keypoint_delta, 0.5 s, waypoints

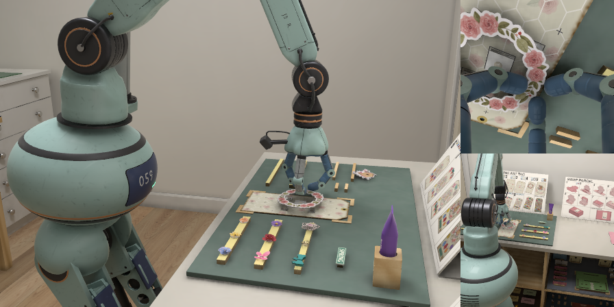R 155 416 1038, -2 100 -2, 39 3 92, 17, tips 0 -19 133, 14 8 132, -13 7 132. Base. Camera 446, -1 30 95, 100 2 0

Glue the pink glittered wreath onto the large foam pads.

R506512506496499502485500474t500505496i499496499m501497499 B500500500
